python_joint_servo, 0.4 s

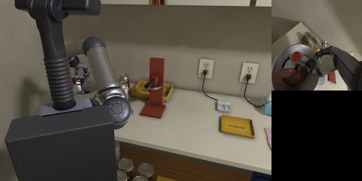R joints 134 -3 26 68 -57 -68 96, 612 -77 188, 0 0 -100, 60 -80 0, 36, tips 11 14 105, 20 62 106, 5 63 106, -8 34 55. Torso joints 746. Base. Camera -572 -48 671, 86 -25 -44, -28 -96 -2
arm.servo_j([2.337, -0.058, 0.458, 1.187, -1.003, -1.183, 1.668])
arm.gripper.move(0.036)
arm.move_thumb(0.011, 0.014, 0.105)
arm.move_index(0.020, 0.062, 0.106)
arm.move_middle(0.005, 0.063, 0.106)
arm.move_ring(-0.008, 0.034, 0.055)
torso.move(0.746)
base.move(0.000, 0.000, 0.000)

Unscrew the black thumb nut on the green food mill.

arm.servo_j([2.132, -0.215, 0.369, 0.747, -0.820, -1.593, 1.909])
arm.gripper.move(0.034)
arm.move_thumb(0.013, 0.016, 0.105)
arm.move_index(0.020, 0.063, 0.106)
